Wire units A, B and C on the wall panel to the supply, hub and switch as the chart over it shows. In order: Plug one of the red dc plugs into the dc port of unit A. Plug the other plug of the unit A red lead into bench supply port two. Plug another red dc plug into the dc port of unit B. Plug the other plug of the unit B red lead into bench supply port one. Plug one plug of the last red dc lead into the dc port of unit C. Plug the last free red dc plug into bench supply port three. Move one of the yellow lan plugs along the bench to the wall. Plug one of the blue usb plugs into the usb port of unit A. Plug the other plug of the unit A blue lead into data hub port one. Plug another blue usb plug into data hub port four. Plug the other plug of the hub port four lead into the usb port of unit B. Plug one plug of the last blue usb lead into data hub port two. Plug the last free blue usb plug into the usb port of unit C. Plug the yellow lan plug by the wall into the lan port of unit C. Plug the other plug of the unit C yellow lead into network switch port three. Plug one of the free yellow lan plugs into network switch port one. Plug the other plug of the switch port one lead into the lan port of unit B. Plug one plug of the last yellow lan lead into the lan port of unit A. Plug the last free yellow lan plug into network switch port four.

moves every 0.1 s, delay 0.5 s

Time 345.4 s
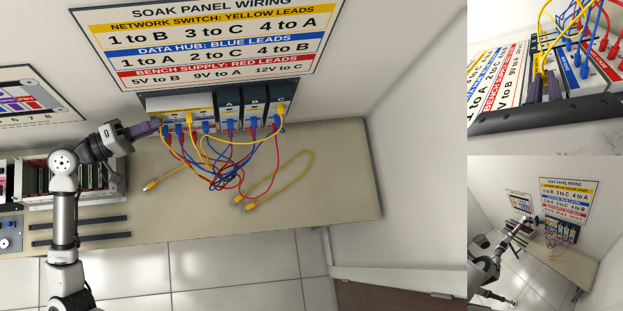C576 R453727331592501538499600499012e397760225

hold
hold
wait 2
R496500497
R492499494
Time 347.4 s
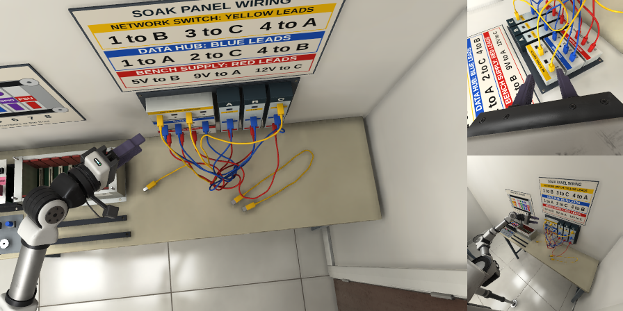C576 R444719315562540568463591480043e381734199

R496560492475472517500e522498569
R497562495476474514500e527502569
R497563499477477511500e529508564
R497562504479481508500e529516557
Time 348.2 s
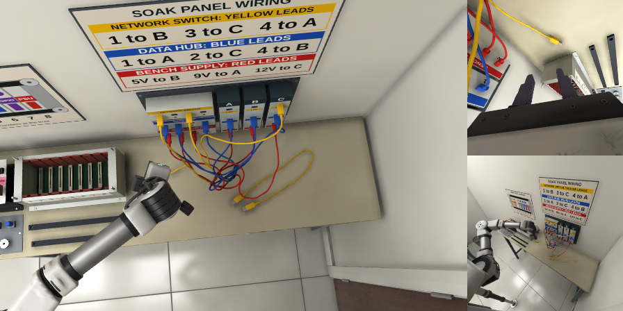C576 R441757303467589533471523407043e393697218

R499508500
hold
hold
hold
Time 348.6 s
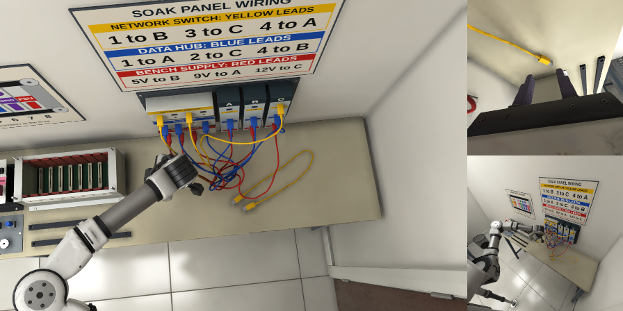C576 R439779305456590505489500401043e403704237

R499507501
R497514502
R496519502
R496519501
R497516500
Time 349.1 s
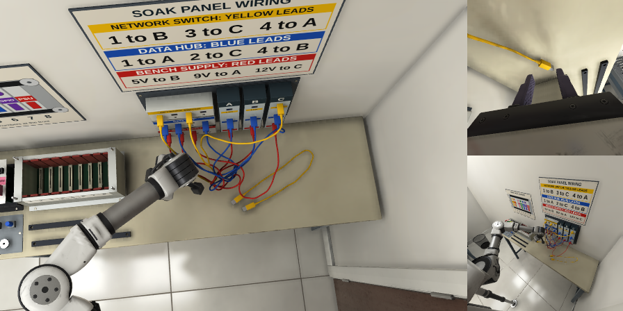C576 R439782306456590504490500401043e404706239

R498512500
hold
R500502500
hold
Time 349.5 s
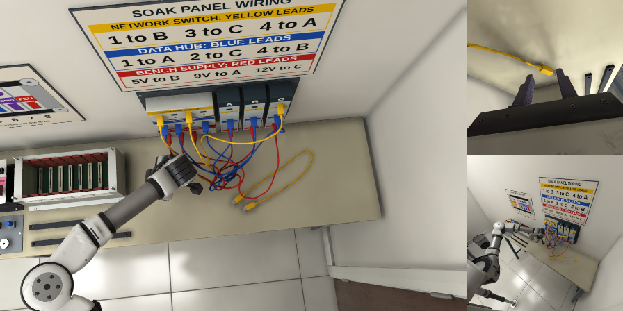C576 R437788306456590504490500401043e404709240

hold
R500500500500500499460
R500500500500500499460
R500500500500500500460
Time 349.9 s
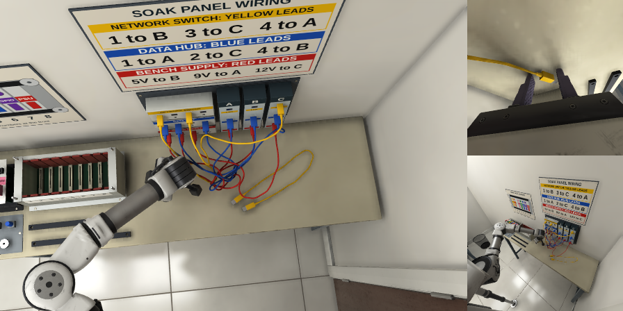C576 R437792306456590505489500401043e403711240

hold
R500500500500500500460
R500500500500500500473
hold
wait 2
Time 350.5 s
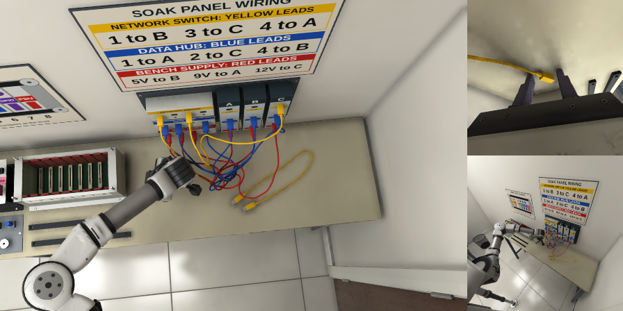C576 R437792306457590505489500401042e403711240

hold
R501496497
R502491494500501500500
R506482487500504500500
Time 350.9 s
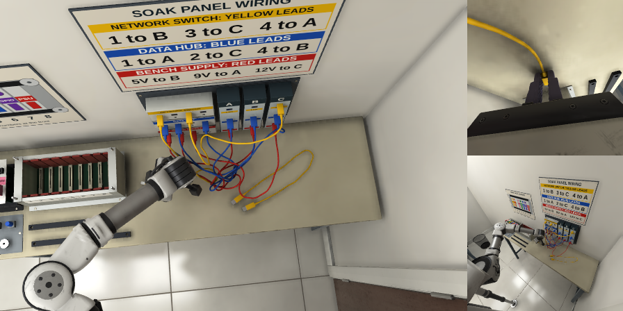C576 R437792306456590505489500401012e403711240

R511476479500507500500
R517472472500511500500
R521471467500515500500
R525470467501518499500
R529470470503519498500e490492481
R533468477506520497500e488504484
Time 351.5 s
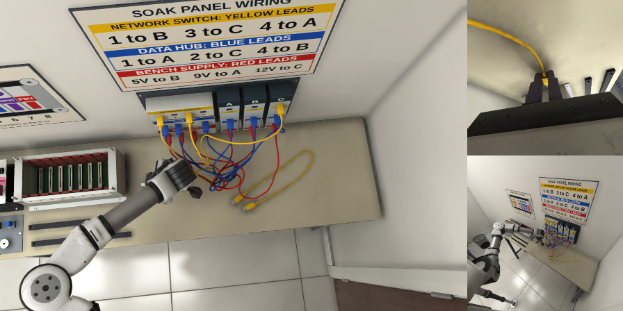C576 R438789304457590506487500401012e402709238

R536466483508520496500e491502487
R538465486509520494500
R540465488509521493500
R540465493511521490500
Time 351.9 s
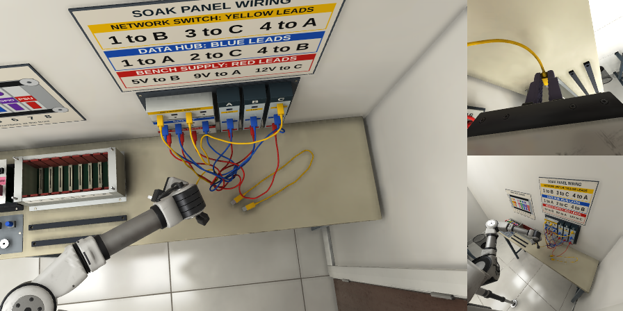C576 R446777291459590516467501406012e399699230

R540466498512521487500
R539467506514520481500
R539467513516520477500
R538467518517519473500
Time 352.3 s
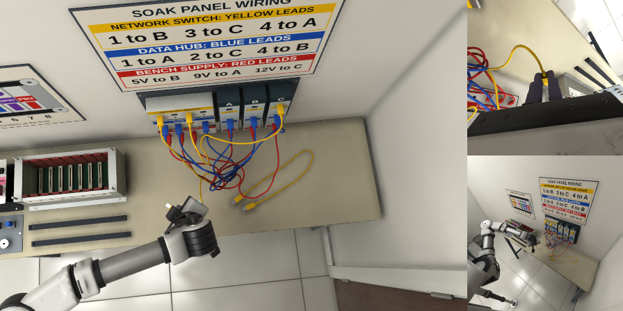C576 R461763282471589535442513420012e396698224

R538467521516519471500
R536469525514518469500
R534473530512517468500
R531478536510516467500e512578513
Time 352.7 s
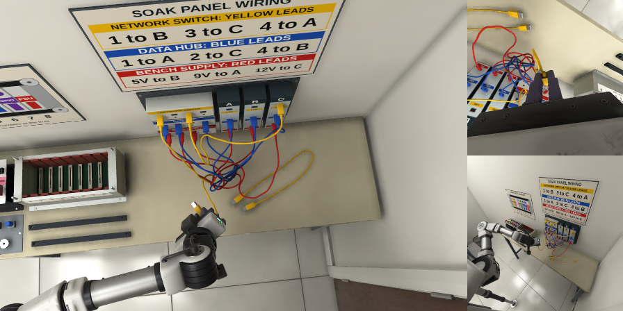C576 R477748281501584555426537444012e391702219

R528483542509515467500
R524488546507512468500
R520492548505509472500
R515498548502506478500
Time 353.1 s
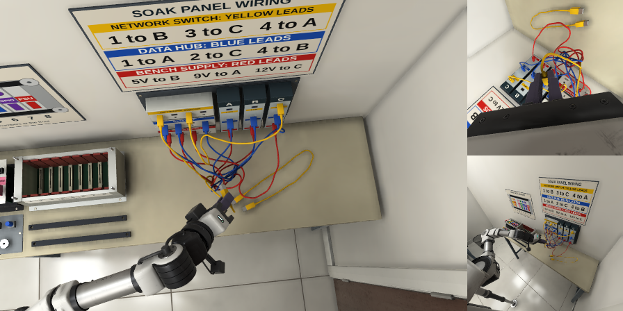C576 R493735289547560564438575475012e386726216

R509502546500504485500
R504503540499502491500
R501502531499500496500
R500501521
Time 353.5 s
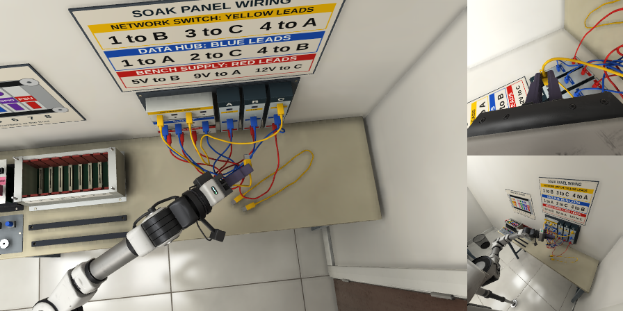C576 R505726305580522556476597496012e394755223

R499501512
R499500506
hold
hold
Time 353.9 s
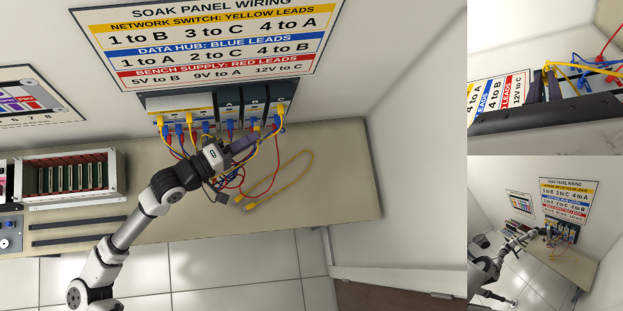C576 R510726324587502550499600498012e406766233

hold
R500502501500498500500
R500503503501497500500
R500502504
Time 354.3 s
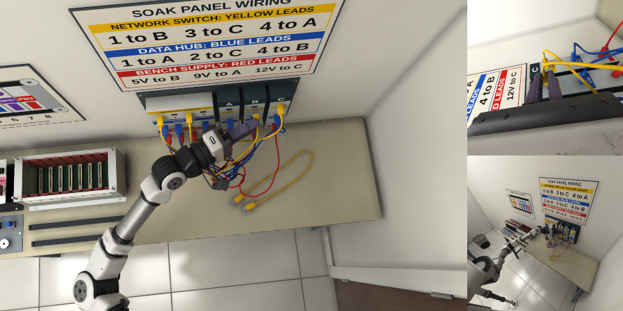C576 R509726330586501551500600497012e409766236

R500501505
R500500506
R500500508
R500500509499499500500
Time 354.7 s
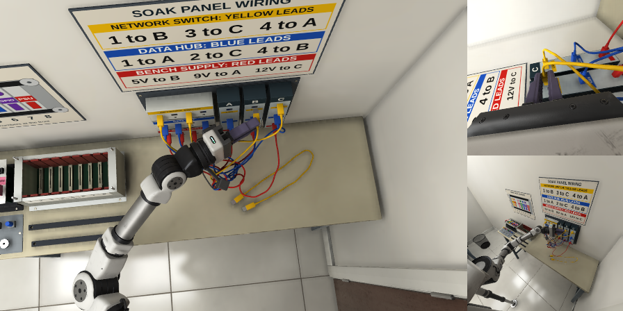C576 R509726331586501552500600497012e409766236

R500500510
R500501511500498500500
R500501513500497499500
hold
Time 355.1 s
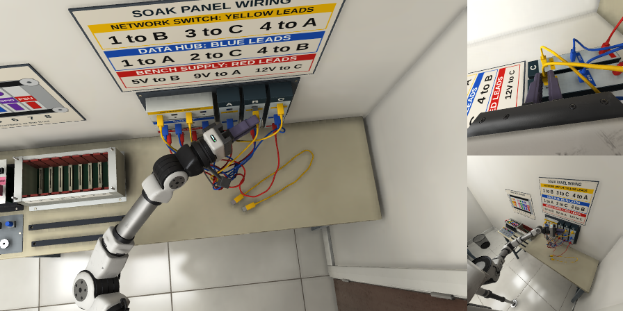C576 R509727333585501553500600498012e409766237

R500501510500498500500
hold
hold
R500501512500497500500
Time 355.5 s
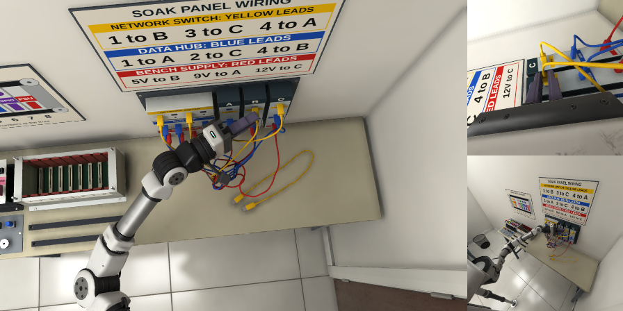C576 R509727334585501553500600497012e410765238

R500501514
R500501515
R500501514
R500501508501498499500
R501500503501499499500
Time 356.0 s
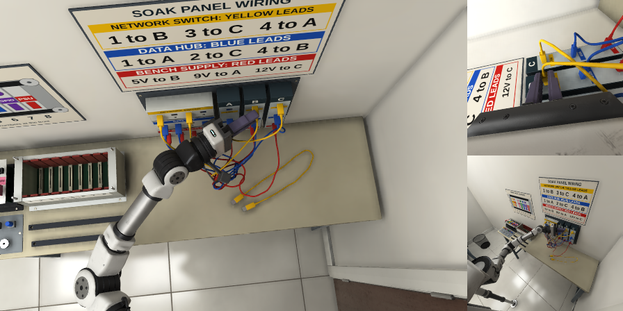C576 R509727335584501554500600498012e410765238

R501500501500500500500
R501500500
hold
hold
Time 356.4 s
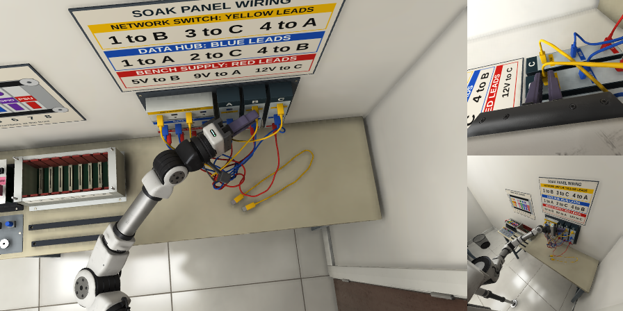C576 R509727335584502554500600497012e410765238

R501501499500500500510
R501501499500500500506
hold
hold
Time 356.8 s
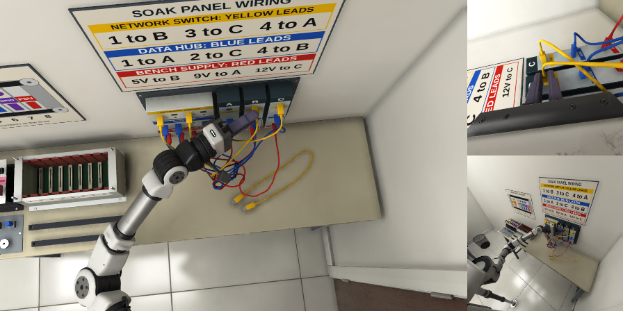C576 R509727335584501554500600498012e410765238

hold
hold
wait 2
R500500500500500500482
hold
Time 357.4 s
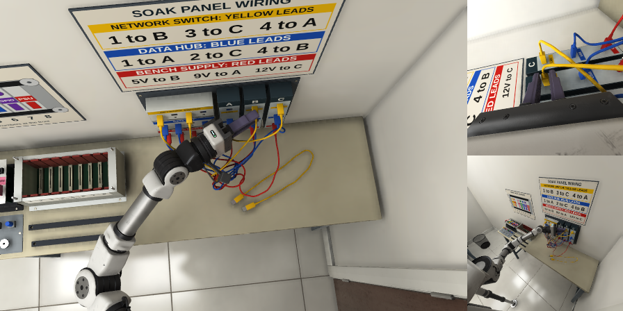C576 R509727335584501554500600498018e410765238

hold
hold
hold
hold
R501500507500498500500
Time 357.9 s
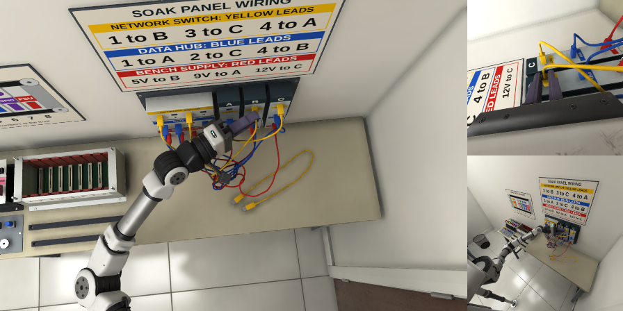C576 R509727335584501554500600498012e410765238

R502500513500496500500
R501500513
hold
R501500507500499499500
R501500502501500499500
R501500500
R502500500500501500500
